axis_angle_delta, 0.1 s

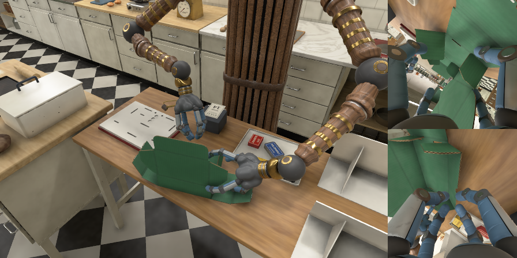R 565 -96 107, 44 39 -81, -81 56 -17, 26, tips 0 -23 179, 23 0 179, 0 23 179, -23 0 179. L 697 72 79, -7 -84 -54, 8 53 -84, 137, tips 0 74 179, 82 0 179, 0 -82 179, -85 0 179. Base. Camera 1333 275 863, -69 -33 -65, -41 91 -3

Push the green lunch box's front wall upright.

right position: -1.2 3.4 -1.9; rotation: -0.46 0.86 0.22 0.2; gripper: 2.6; thumb: 0.0 -0.1 0.0; index: 0.0 0.0 0.0; middle: 0.0 0.1 -0.1; ring: -0.1 0.0 0.0
left position: -0.1 -0.1 -0.4; rotation: -0.90 0.44 -0.08 0.6; gripper: 15.0; thumb: 0.0 1.2 0.0; index: 0.2 0.0 0.0; middle: 0.0 -0.2 0.0; ring: 0.2 0.0 0.0
base: 0.0 0.0 0.0
